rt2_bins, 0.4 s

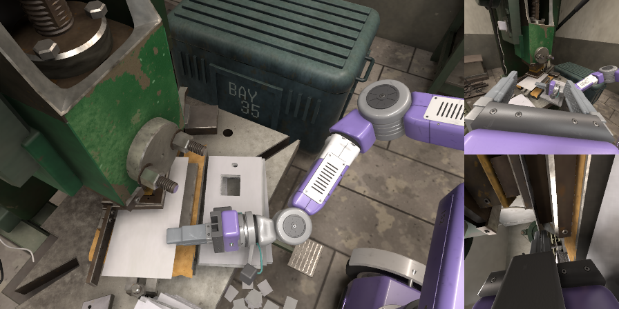R 592 153 98, 84 54 0, 0 0 -100, 1. L 318 328 334, 80 -59 -7, -60 -79 -14, 94. Camera 389 286 702, 26 -48 -84, -89 -46 -1

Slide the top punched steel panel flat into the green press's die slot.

0 132 130 128 128 128 128 255 128 128 128 128 128 128 0
